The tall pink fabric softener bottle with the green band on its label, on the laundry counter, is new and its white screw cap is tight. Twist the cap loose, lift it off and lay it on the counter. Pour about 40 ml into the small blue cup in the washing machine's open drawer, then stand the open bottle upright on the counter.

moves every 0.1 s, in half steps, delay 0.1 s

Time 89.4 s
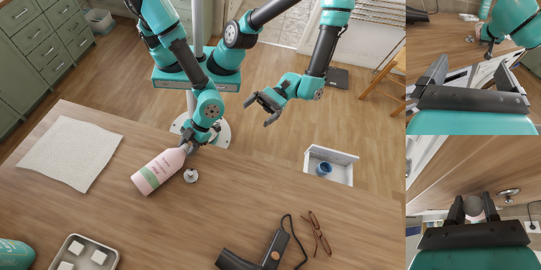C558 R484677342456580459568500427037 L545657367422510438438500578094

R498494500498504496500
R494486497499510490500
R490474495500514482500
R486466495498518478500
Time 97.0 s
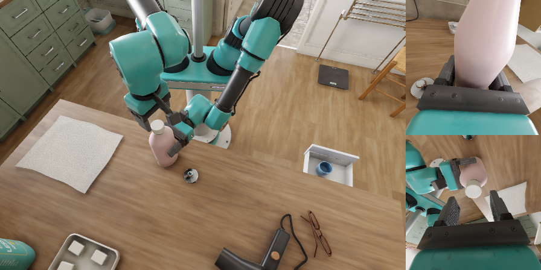C558 R468619337500600500440500420063 L464659334436511424423500564062

R500514500
R500530500500500500496
R500542500
R500548500500500500494
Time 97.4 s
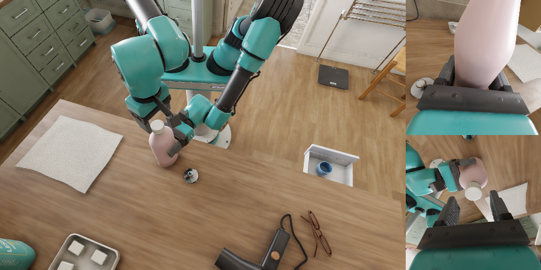C558 R468623337500600500440500420059 L464659334436511424423500564062

R500542500
R500528500
R500514500
hold
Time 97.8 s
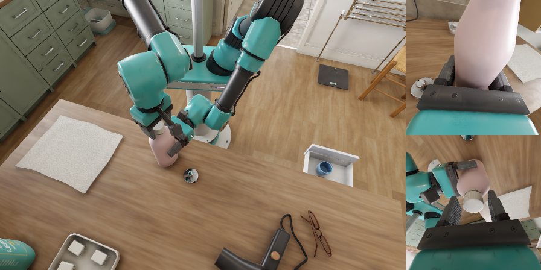C558 R468631336500600500440500420056 L464659334436511424423500564062

hold
R500498500500500500460
R500498500500500500460
R500500500500500500460
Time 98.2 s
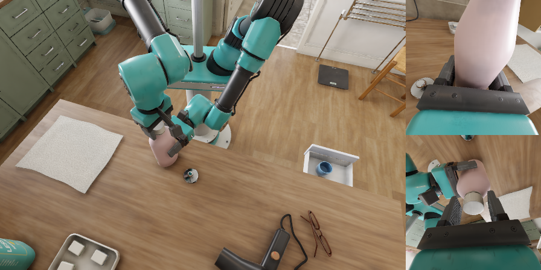C558 R468631337500600500440500420045 L464659334436511424423500564062

R500500500500500500460
hold
hold
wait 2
R500500500500488500500
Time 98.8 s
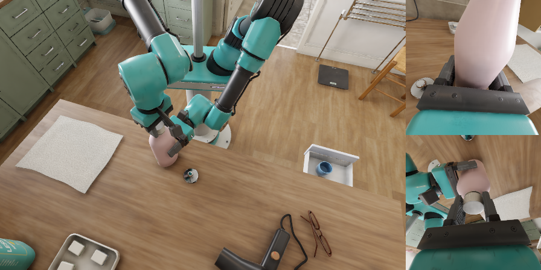C558 R468631337500600500440500420037 L464659334436511424423500564062

R500500500500474500500
R498500500500454500500
R498500500500434500500
R500500500500414500500 L500500502500506502500
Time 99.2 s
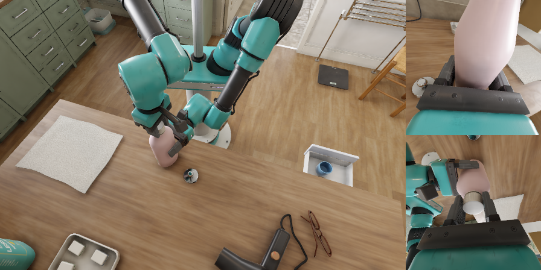C558 R468631336500600500466500406037 L464659333438511422422500562062

R500500500500400500500
R500500500500396500500
R498500500500398500500 L500500500
R498500500500398500500
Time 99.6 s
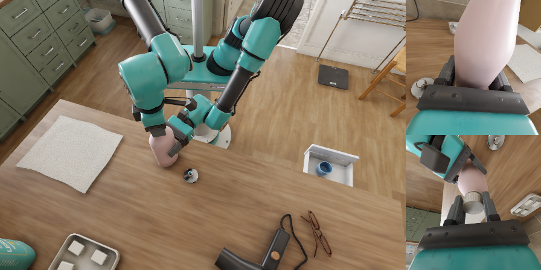C558 R468631337500600499541500409037 L464659334436511424423500564062

R498500500502398500500
R500500500502398500500
R500500500502398500500
R500500500502396500500
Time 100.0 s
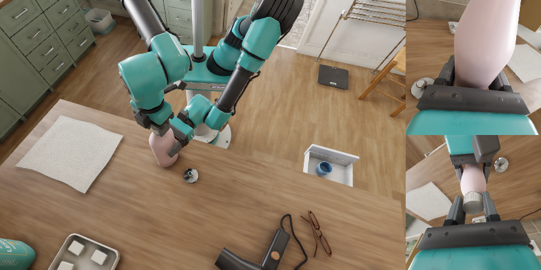C558 R468631337500600499593500463037 L464659334436511424423500564062

R500500500502398500500
R500500500502398500500
R500500500502398500500
R498500500502398500500
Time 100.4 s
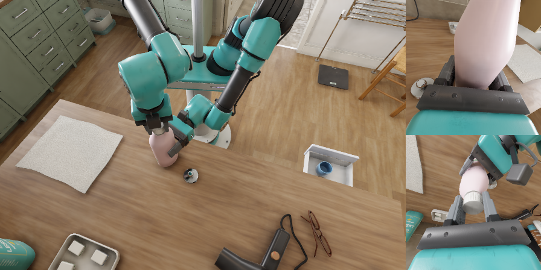C558 R468630337500600499592500539037 L464659334436511424423500564062

R498500500502398500500
R500500500502398500500
R500500500502398500500
R500500500500398500500
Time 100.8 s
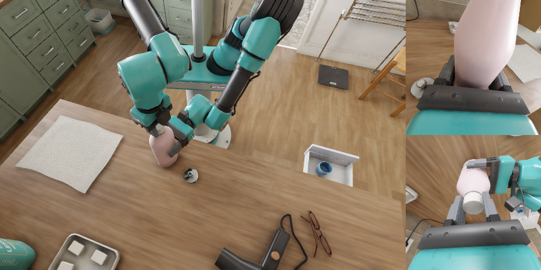C558 R468630336500600500538500592037 L464659334436511424423499564062

R500500502500398500500
R500500500500398500500
R500500500502396500500
R500500500502396500500
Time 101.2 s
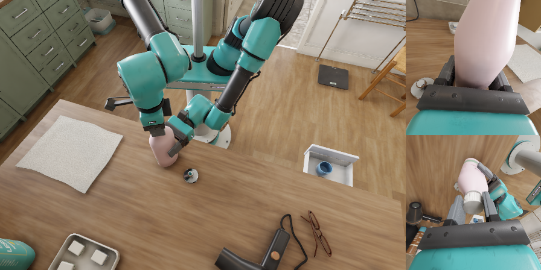C558 R468630336501600500462500593037 L464659334436511424423500564062

R500500500500398500500
R500500500500398500500
R500500500500404500500
R500496500500426500500
